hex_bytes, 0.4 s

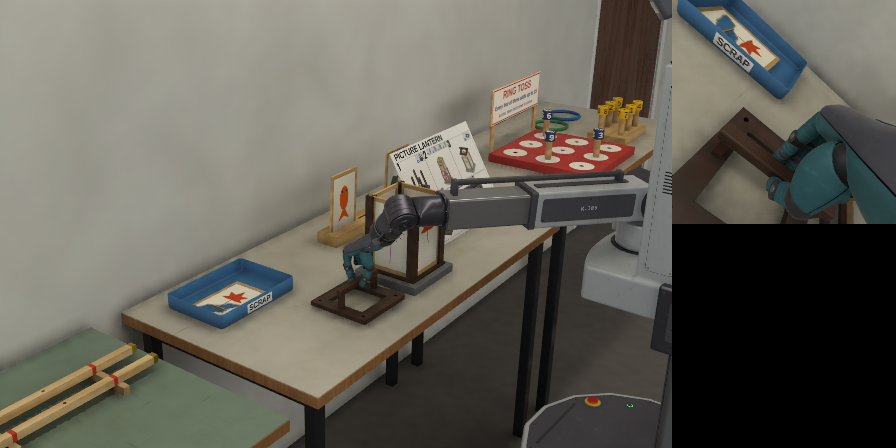R 51 972 1971, 0 100 0, -80 0 60, 11, tips 15 34 122, 23 61 122, 6 60 122, -8 30 72, -17 30 63. Base. Camera 1820, 0 38 92, 100 0 0

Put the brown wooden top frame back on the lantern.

7FC7FF440800800800FFF8008008008008008008008008008037F07C88028017D1800800800
